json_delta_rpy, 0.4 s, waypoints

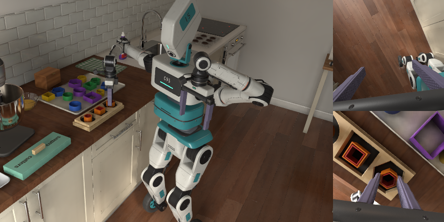R 264 -354 52, 0 0 -100, -64 -77 0, 45. L 320 361 311, 0 0 -100, 0 -100 0, 128. Base. Camera 1234 1130 1017, -61 -62 -50, -74 66 8

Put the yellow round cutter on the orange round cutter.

{"right": {"position": {"x": 0.1, "y": 0.0, "z": 3.0}, "grip": 0.49}, "left": {"position": {"x": 0.0, "y": 0.0, "z": 0.1}}}
